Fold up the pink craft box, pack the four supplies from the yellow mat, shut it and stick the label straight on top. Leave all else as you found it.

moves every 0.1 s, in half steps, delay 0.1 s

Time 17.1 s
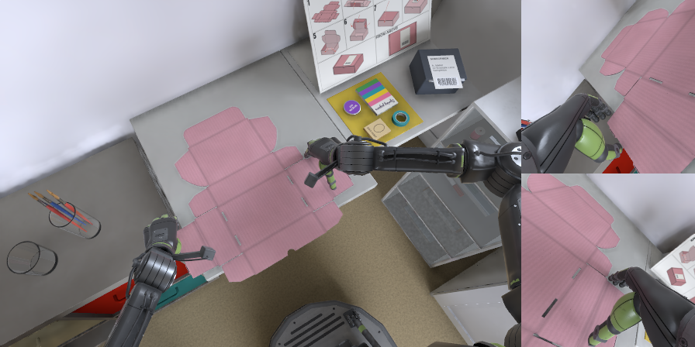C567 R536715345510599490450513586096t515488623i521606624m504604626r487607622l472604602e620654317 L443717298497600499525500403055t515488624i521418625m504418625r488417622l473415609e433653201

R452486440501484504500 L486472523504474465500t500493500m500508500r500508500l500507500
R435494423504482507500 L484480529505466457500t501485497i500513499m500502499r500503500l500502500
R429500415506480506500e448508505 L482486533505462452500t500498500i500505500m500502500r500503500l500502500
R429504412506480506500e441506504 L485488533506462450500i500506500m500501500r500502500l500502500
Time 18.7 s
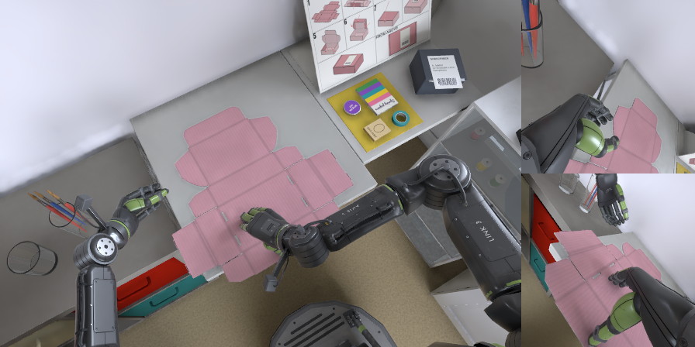C567 R497720298496600504420495560096t515488623i521606624m504606625r487607622l472604602e588664315 L434701326573525564560432458030t515476624i521430626m504431625r488430622l473428609e439665212

R507504496523500511500 L499494516504478473500
R507504496523500514500m500501500 L500496506
R507506496523500514500t500502501 L501496501501498499500
R507506496521500512500e500516494
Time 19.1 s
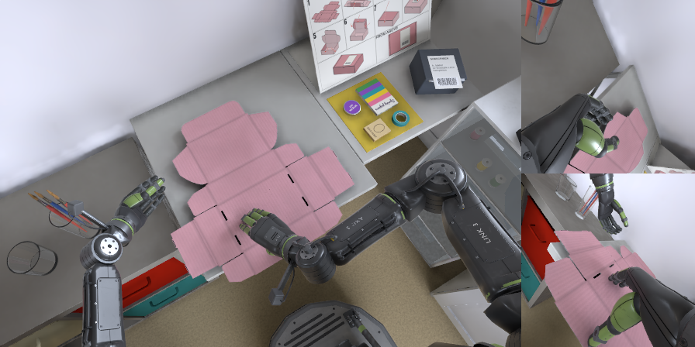C567 R497719298488597519421479558096t515486622i521606624m504606625r487607622l472604602e588667314 L432700330565509576551421465030t515476624i521430626m504431625r488430622l473428609e440667213

R507506498519500510500t501503501e499512496
Rm500500501
Rt501503501
Rt501503501
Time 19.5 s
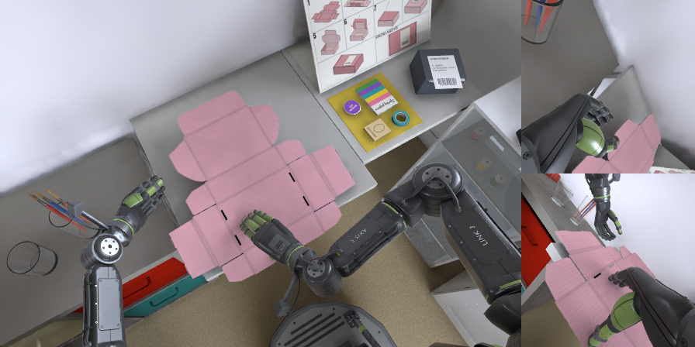C567 R497719297482594530423467555096t515487623i521606624m504607625r487607622l472604602e588669313 L432700330565508576551421465030t515476624i521430626m504431625r488430622l473428609e440667213

hold
Rt501504501
R503508503
Rm500499500 L504496501
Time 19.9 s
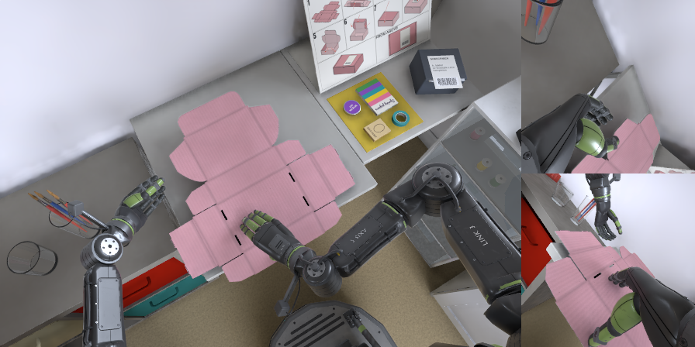C567 R497719297482594530423467555096t515487622i521606624m504607626r487607622l472604602e588669313 L432700330565508576551421465030t515476624i521430626m504431625r488430622l473428609e440667213

Rt502504502
hold
Rt502505502
hold
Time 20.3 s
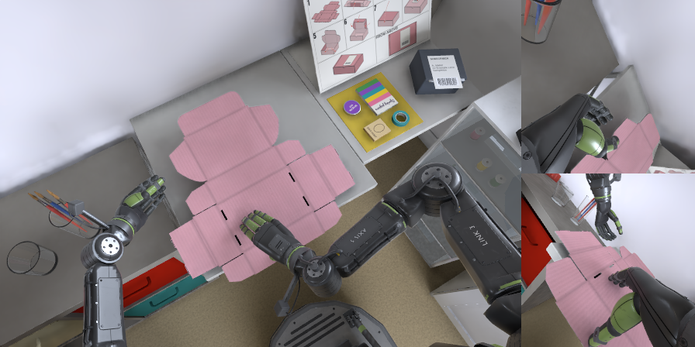C567 R497719297482594530423467555096t514487623i521606624m504607625r487607622l472604602e588669313 L433700330565508576551421465030t515476624i521430626m504431625r488430622l473428609e440667213

Rm501498500 L503500503
Rt503505502 L513514518
L523526534
L530524538
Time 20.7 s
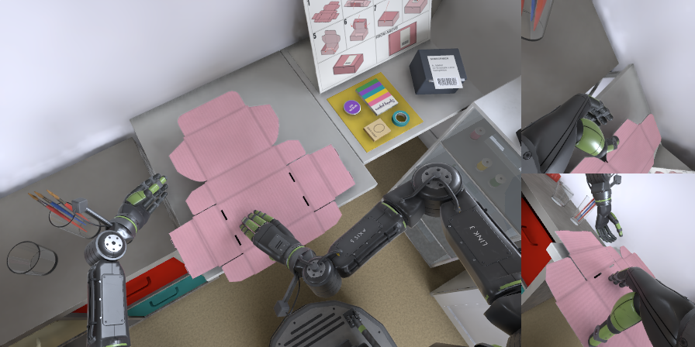C567 R497719297482594530423467555096t514487623i521606624m504607625r487607622l472604602e588669313 L434702333565508576551421465030t515476624i521430626m504431625r488430622l473428609e441668215

L533516532
Rt503506502 L534506525
L536500521
L539496521e506490517
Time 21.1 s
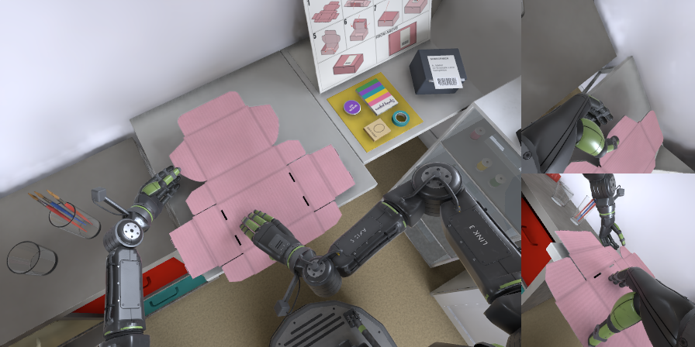C567 R497719297482594530423468555096t515487623i521606624m504607625r487607622l472604602e588669313 L442705340565508576551421465030t515476624i521430626m504431625r488430622l473428609e446670222

L536498521t500495500i500506500m500505500r500505500l500505500
L527496515
Rm500497501 L517498508t500495500i500507500m500505500r500505500l500505500
Lt500495500i500507500m500505500r500505500l500505500
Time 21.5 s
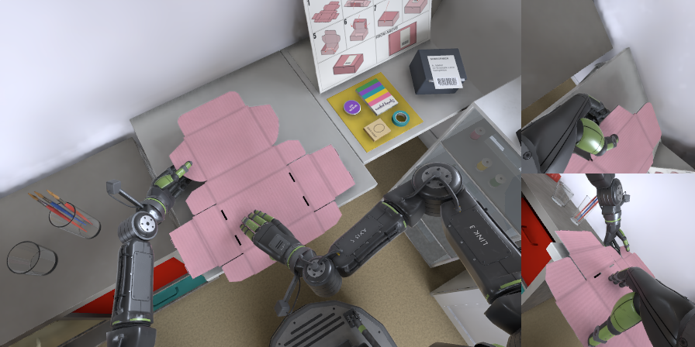C567 R497719297482594530423468555096t515487623i521606624m504607625r487607622l472604602e588669313 L448705344565508576551421465022t515472625i521435626m504435625r488435622l473432609e446669225

Lt500496500i500506500m500505500r500505500l500505500
L501498499t500495500i500507499m500505500r500505500l500505500
Rt503507502 Lt500495500i500508499m500505500r500506500l500505500
Lt500495500i500502499m500505500r500505500l500505500
